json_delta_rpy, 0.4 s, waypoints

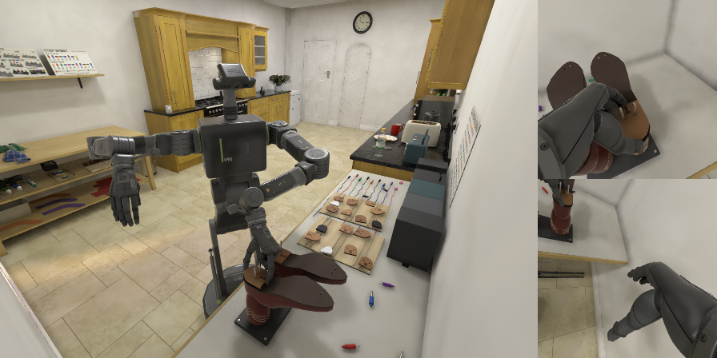R 299 -399 326, 0 0 -100, 100 1 0, 96, tips 15 -12 123, 21 106 124, 4 106 125, -13 107 122, -28 104 102. L 575 -71 206, 27 -39 -88, -84 -54 -2, 47, tips 15 -4 124, 15 -89 125, 6 -45 63, -10 -42 56, -22 -41 51. Base. Camera 1094 -216 778, -85 30 -44, 34 94 0

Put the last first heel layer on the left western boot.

{"right": {"position": {"x": 0.4, "y": -0.4, "z": -0.3}, "rotation": {"roll": -0.1, "pitch": 0.2, "yaw": -0.5}}, "left": {"position": {"x": 0.5, "y": -0.3, "z": 7.9}, "rotation": {"roll": -0.7, "pitch": 0.3, "yaw": -0.5}, "grip": 0.52, "thumb": {"thumb_x": -0.1, "thumb_y": 2.8, "thumb_z": -0.1}, "index": {"index_x": 0.2, "index_y": -2.9, "index_z": -0.1}, "middle": {"middle_x": 0.0, "middle_y": 0.7, "middle_z": 0.6}, "ring": {"ring_x": 0.7, "ring_y": 0.5, "ring_z": 0.1}, "little": {"little_x": 0.9, "little_y": 0.9, "little_z": 0.8}}, "base": {"forward": 0.3, "left": -0.2, "turn_left": 0.0}}
